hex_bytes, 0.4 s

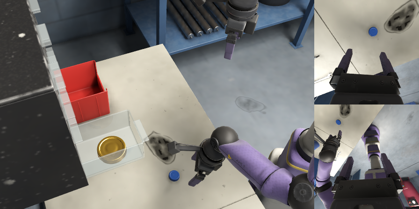R 187 574 633, 0 100 0, 38 0 92, 68. L 105 857 438, -31 95 5, 17 0 99, 68. Camera 958, 0 79 61, 100 0 0

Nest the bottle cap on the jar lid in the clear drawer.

8008008008008008000007D38FA9C47F58547D1000
